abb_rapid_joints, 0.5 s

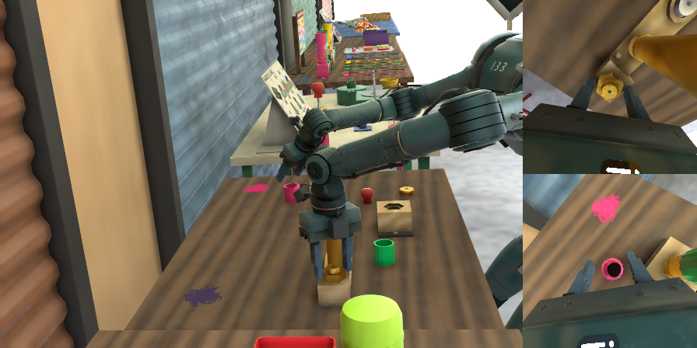R joints 65 30 -70 78 -150 88 84, 634 -256 797, 47 -39 -79, -65 -76 -1, 58. L joints 104 57 -122 95 -84 69 -24, 473 333 786, 0 0 -100, -86 -52 0, 53. Torso joints 292. Base. Camera 362 1486 1339, 19 -94 -29, -98 -17 -10
T_ROB_R: MoveAbsJ [65.4,29.9,-69.8,77.5,-149.7,87.7,83.8], vmax, fine, tool0;
T_ROB_R: g_MoveTo 58.4;
T_ROB_L: MoveAbsJ [103.7,56.9,-122.2,95.3,-84.1,68.6,-23.5], vmax, fine, tool0;
T_ROB_L: g_MoveTo 52.9;
Set_torso [291.8];
Set_base [0.0,0.0,0.0];

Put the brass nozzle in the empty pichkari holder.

T_ROB_L: MoveAbsJ [103.4,56.7,-122.2,95.2,-84.3,68.3,-23.5], vmax, fine, tool0;
T_ROB_L: g_MoveTo 31.9;
Set_base [-0.2,0.0,0.0];
